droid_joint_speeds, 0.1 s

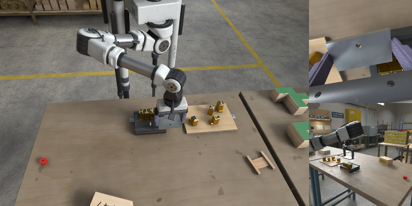R joints 78 108 -86 125 -74 83 59, 621 -92 948, 1 0 -100, -22 -98 0, 100. Torso joints 612. Base. Camera 1070 -355 1623, -62 26 -74, 36 93 3

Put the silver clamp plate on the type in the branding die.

[0.67, -0.05, 0.09, 0.24, 0.01, 0.04, -0.30, 0.18, 0.000, 0.000, 0.000, 0.00]
